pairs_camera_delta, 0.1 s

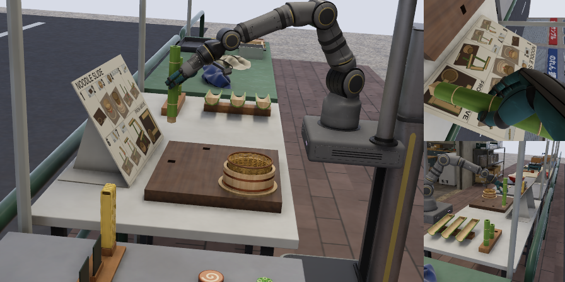R -116 -175 1698, -65 52 56, -50 26 -83, 26, tips 14 19 105, 17 58 105, 3 57 105. Base. Camera 582, 6 -95 -32

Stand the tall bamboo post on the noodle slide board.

position x=+6 y=+23 z=-65 rotation rx=+0.2 ry=-9.8 rz=-3.7 grip=-14 thumb thumb_x=+1 thumb_y=+12 thumb_z=-2 index index_x=+0 index_y=-9 index_z=-2 middle middle_x=+0 middle_y=-3 middle_z=+0
